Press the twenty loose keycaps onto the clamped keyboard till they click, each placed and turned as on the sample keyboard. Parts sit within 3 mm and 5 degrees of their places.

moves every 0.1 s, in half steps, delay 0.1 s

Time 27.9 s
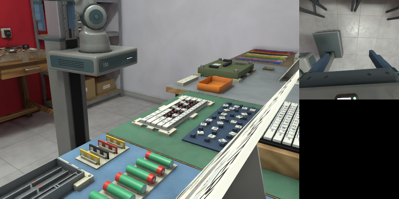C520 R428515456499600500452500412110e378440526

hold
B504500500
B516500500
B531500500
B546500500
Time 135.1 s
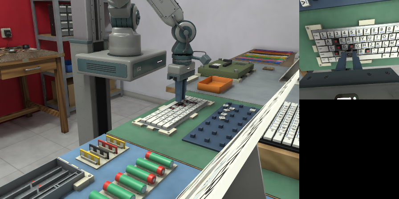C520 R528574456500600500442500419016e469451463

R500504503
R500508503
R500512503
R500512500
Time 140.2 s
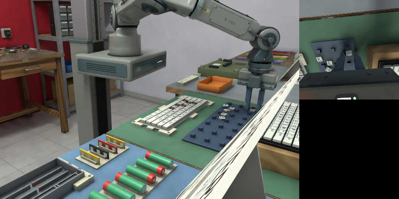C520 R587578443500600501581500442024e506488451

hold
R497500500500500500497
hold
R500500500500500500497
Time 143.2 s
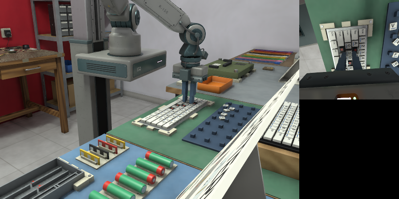C520 R535576458500600500581500442016e463468453

R501500501500500500505
hold
R500494500
R500490500
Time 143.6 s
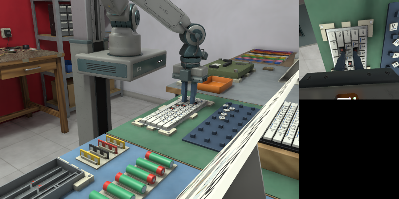C520 R536576458500600500581500442021e463468453

R503492503
R504498507500500500479
hold
hold
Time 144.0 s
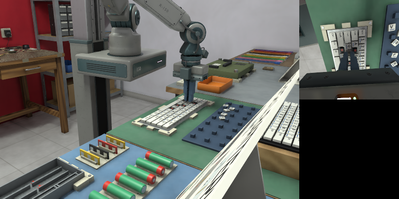C520 R536575459500600500581500442000e463467454

R500506500
R500514500
R500518500
R500516500
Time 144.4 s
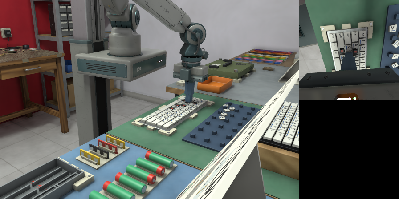C520 R536577459500600500581500442000e464468453

hold
hold
R500496500
R503480500500500500524
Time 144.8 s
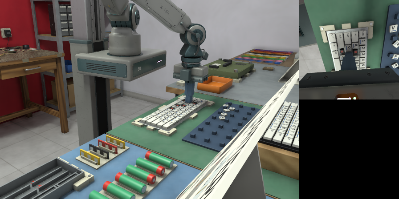C520 R536576459500600500581500442000e464468453

R520468498500498500500
R543470496500496500500
R573484491500492500500
R593494489500490500500
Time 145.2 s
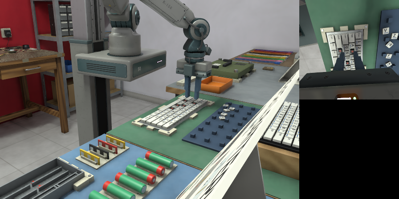C520 R542571458500600500583500444024e469467453

R602502488500490500500
R600508487500492500500
R583518490500494500500
R561522493499494499500
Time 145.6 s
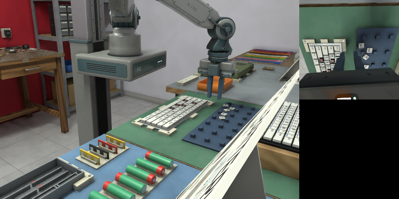C520 R563572456500600500586500449024e486475451

R531516496
hold
R500500500500500500500
hold
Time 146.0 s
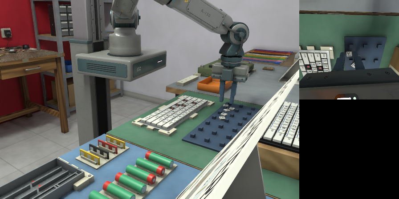C520 R568575455500600500587500451024e490477450

hold
R500506500
R499512499
R500516500
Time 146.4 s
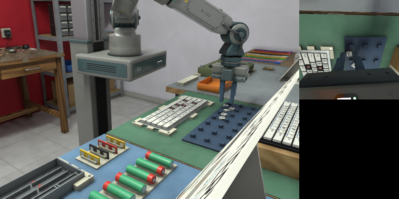C520 R568576455500600500587500451024e490478450

R500514500
hold
R500502500500500500497
R500500500500500500496
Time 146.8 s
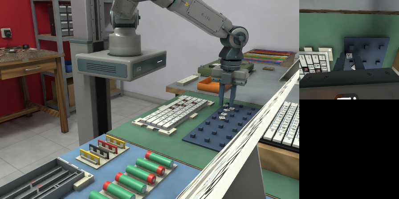C520 R568578455500600500587500451024e491479450

hold
R500500500500500500497
hold
R500500500500500500497
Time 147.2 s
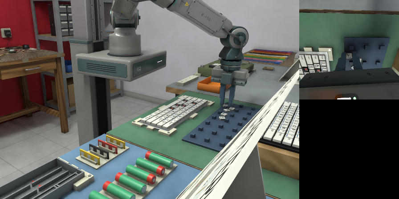C520 R568578455500600500587500451017e491479450

hold
hold
R500496500
R500484500
R497470500500502500500
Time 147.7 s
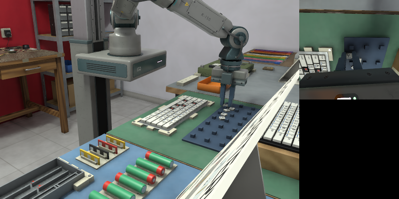C520 R568577455500600500587500451016e491478450

R483468499500518500500
R465476497500538500500
R444484495500564500500
R428490495500582500500
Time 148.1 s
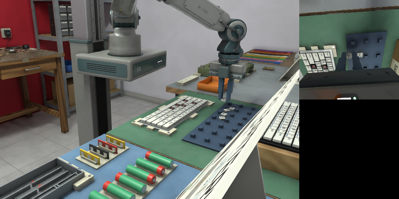C520 R564572455500600500577500436016e484472452

R420494495500592500500
R418498496503594500500
R420500495503594500500
R418502493501592501500
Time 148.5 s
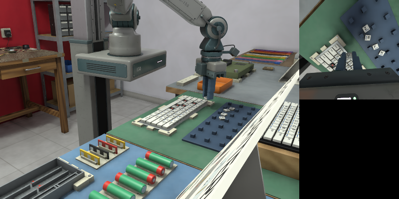C520 R547571454500600500521500402016e473462455

R420504495501592501500
R421508496500590500500
R434514496500574500500
R453516496501554501500
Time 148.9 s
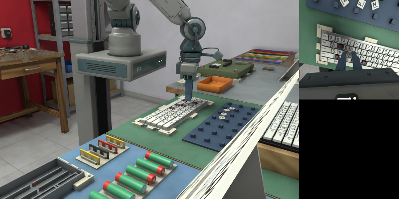C520 R530572453500600500458500409016e465455460

R476512498501530501500
hold
hold
hold
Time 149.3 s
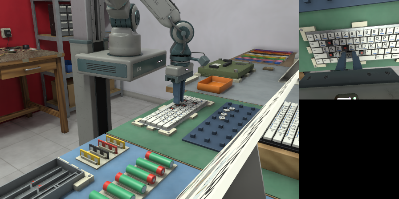C520 R526574452500600500442500419016e464454461

R500506500500500500492
R499510501500500500492
R499512501500500500492
R500510500
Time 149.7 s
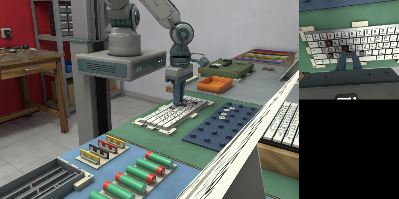C520 R526576452500600500442500419016e464455460

hold
R501502501500500500510
R501502501500500500504
hold
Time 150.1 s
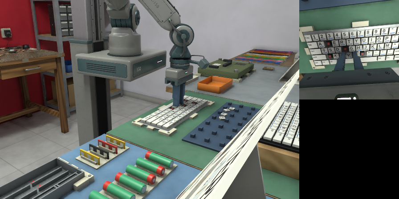C520 R526577452500600500442500419019e465456460

R500500500
hold
R500494500
R500490500
R499492501
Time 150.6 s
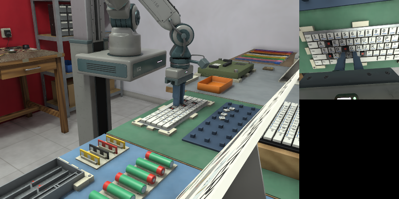C520 R526575452500600500442500419019e464455460

R496498501500500500480
hold
R499500501
hold
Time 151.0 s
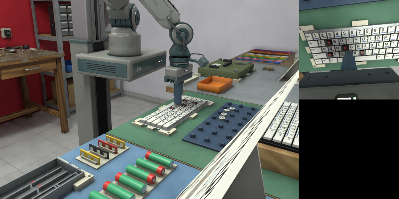C520 R525575453500600500442500419000e464455461

hold
R500506500
R500514500e510504496
R500518500
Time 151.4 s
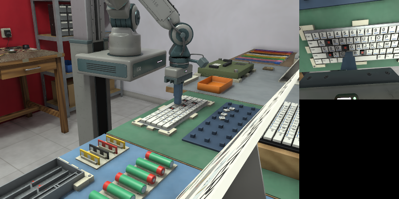C520 R525576453500600500442500419000e465455460

R501516499
R501516499
hold
hold
R501498499
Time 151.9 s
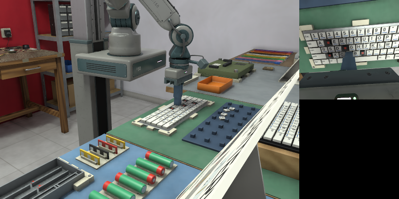C520 R525577453499600500442500419000e465455460

R504480496501500499520
R523468487499502499500
R546470477499506499500
R580484463500512500500
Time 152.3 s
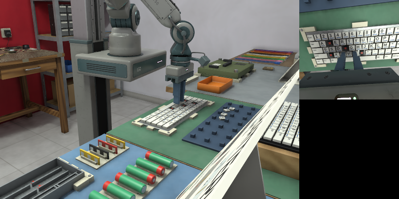C520 R528572451500600500441500419020e466454461

R600496449500516500500
R612502444500516500500
R609508447500516500500
R590516456500512500500
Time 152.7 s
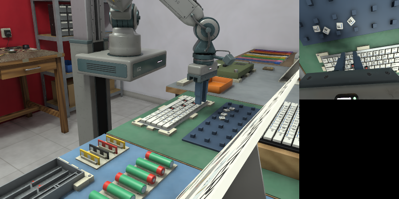C520 R549571441500600500433500426020e481464455

R565522468500510500500
R535516482
hold
hold
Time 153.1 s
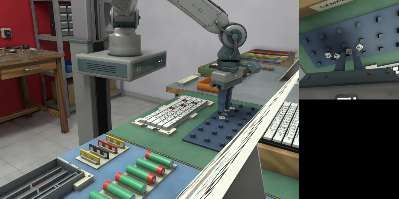C520 R561575435500600501429500430020e489470453

hold
hold
hold
R500506500
R500514500
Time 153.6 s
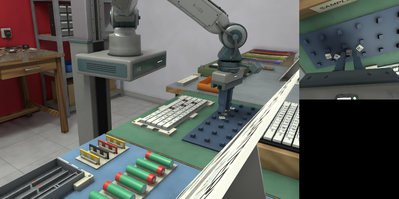C520 R560575435500600500429500430020e488470453

R500516500
R500514500
hold
R500502500500500500497
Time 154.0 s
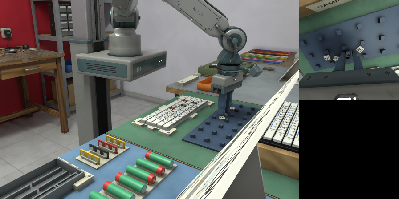C520 R560578435500600500429500430020e489472452

hold
R500500500500500500497
hold
R500498500
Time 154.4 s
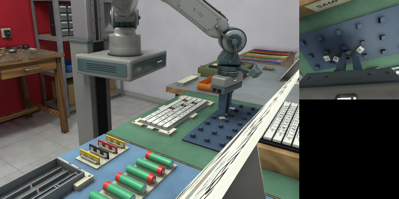C520 R561578435500600500429500430016e489472452

R500484500
R499470501500504500500
R485468508500520500500
R470474517500540500500
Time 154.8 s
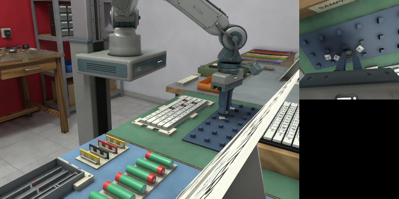C520 R560574435500600500427500432016e488468454

R451484529500566500500
R436490537500584500500e465448524
R429496541501594501500e461450525
R427500539501596501500e457462521
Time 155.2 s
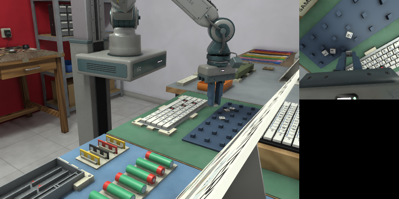C520 R549571441500600500403500475016e481457458

R429502541501598501500e462462524
R432506541501594499500e460470518
R443514533500578500500e466484510
R458520525501558501500e470504497
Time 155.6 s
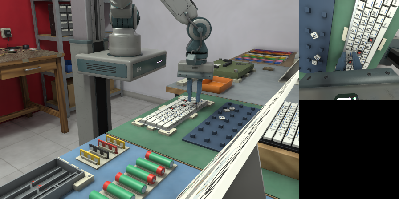C520 R535572450500600500409501541016e473451462

R480514513501532501500e482510495
Re492504497
R500500500
hold
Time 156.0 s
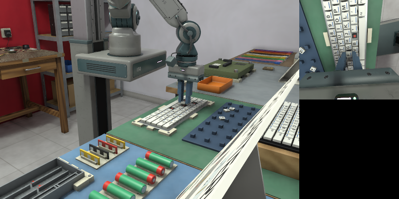C520 R531574452500600500419500558016e471453461

R500502500500500500492
R501504501500500500492
R501508504500500500492
R501510501
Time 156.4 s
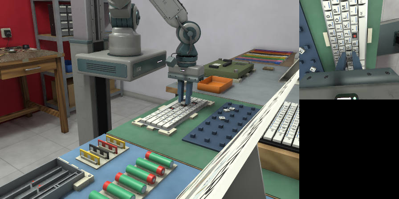C520 R531575452500600500419500558016e471453461

R500510500
R500508500
R500504500500500500510
R500500500500500500505
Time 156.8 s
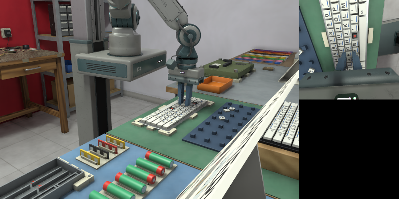C520 R531576452500600500419500558016e472454461

hold
hold
hold
R500496500
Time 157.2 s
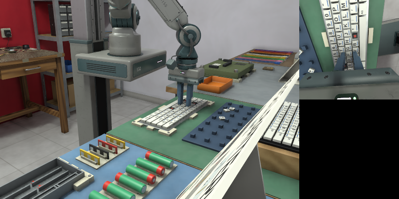C520 R531576452500600500419500558021e472454461

R500490500
R499492499
R497496497500500500479
hold
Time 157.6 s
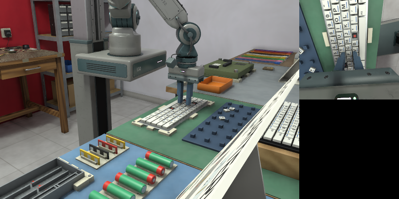C520 R531575452500600500419500558016e471453461

hold
R500500500
R500502500
R500508500
R500514500
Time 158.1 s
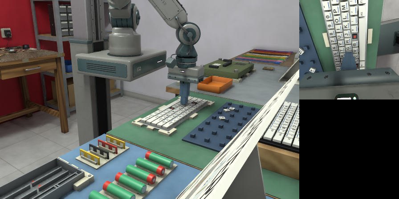C520 R531575452500600500419500558000e471454461

R500516500
R500516500e495518488
R500516500
hold
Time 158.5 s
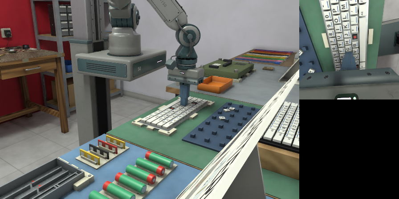C520 R531577452500600499419500558000e470455460

hold
R500498500
R504480499501500499530
R523468495
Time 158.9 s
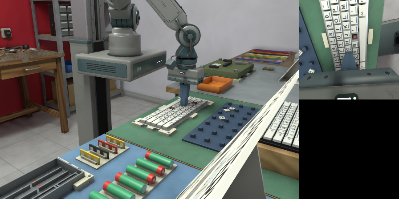C520 R531575452500600500419500558006e470454460

R544470489
R577484481500502500500
R599496475
R612502474500502500500
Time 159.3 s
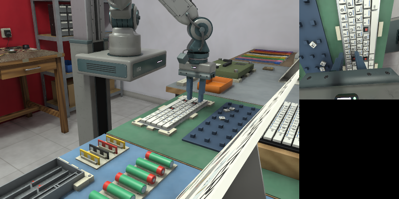C520 R545571448500600500419500559030e478457458

R607508475500502500500
R589516479500502500500
R564522485
R533516492
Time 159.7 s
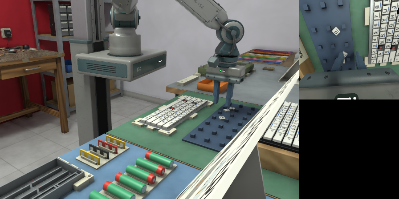C520 R564574444500600501420499560030e492467455

R511506498
R500500500
hold
hold
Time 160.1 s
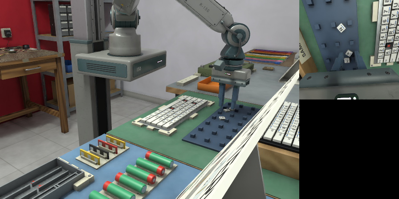C520 R565575443500600500420500560030e493468455

R500506500500502500500
R500512500
R501514499
R501512499
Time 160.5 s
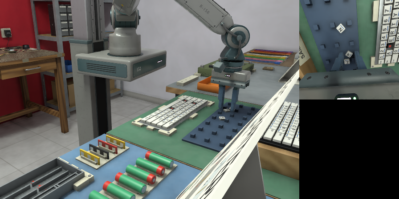C520 R565577443500600500420500561030e494469454

R500508500
R500504500500500500497
hold
R499500499500500500497
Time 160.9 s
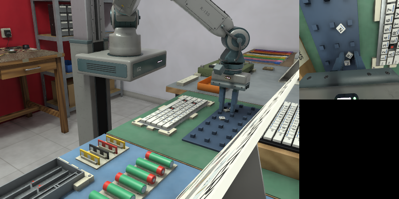C520 R566578443500600500420500561027e494470454

hold
R500500500500500500497
hold
R499496501
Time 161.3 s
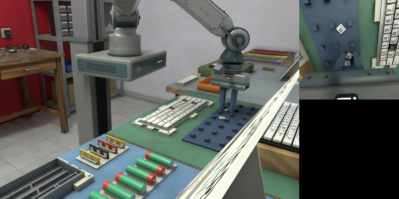C520 R566578443500600500420500561022e494470454

R499484501
R497470503
R480466513500488500500
R458472528500472500500
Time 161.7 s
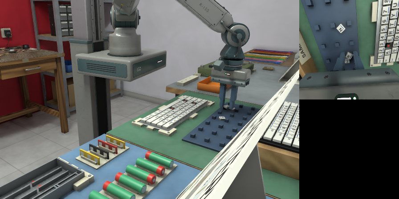C520 R564573444500600500419500558022e492466455

R430482545500456500500
R411492557500444500500
R399500565500436500500
R402506565500438500500
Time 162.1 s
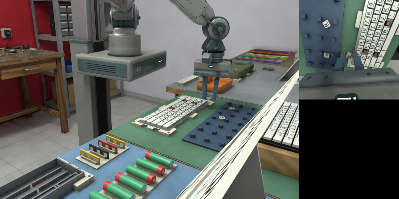C520 R547571455500600500403500524022e478458458

R418514553500448500500
R440520538500462500500
R468516521500480500500
hold
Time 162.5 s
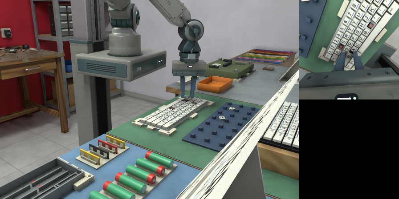C520 R534574464501600500400501496022e470456460

R500500500501500501500
hold
R500500500
R501502501500502500490
